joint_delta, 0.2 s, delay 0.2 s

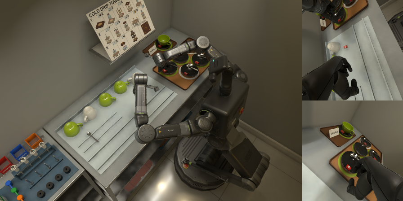R joints 123 6 -108 74 -89 109 -39, 574 -68 97, 3 4 -100, 17 -98 -3, 8, tips 17 31 106, 18 64 108, 6 43 74, -10 40 66, -21 39 60. L joints 118 56 -81 102 96 -96 -23, 494 288 156, 1 49 -87, -39 80 44, 13, tips 17 -27 107, 17 -67 108, 6 -43 74, -10 -40 66, -21 -39 60. Torso joints 151. Base. Camera -78 857 1284, 37 -45 -81, -77 -63 0

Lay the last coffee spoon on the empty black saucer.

R441376510283492562498501i500500500m500500500r500500499l500500500 L501499501502501499502499t500500499i500500500m499500500r500500500l500500500 B500500500
